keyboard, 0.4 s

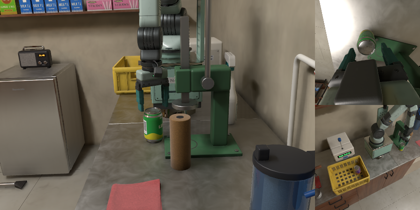R -27 326 941, 0 100 0, 91 0 42, 79. Camera 1338, -1 33 94, 100 4 0

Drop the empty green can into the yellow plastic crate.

> f12 s1 z5
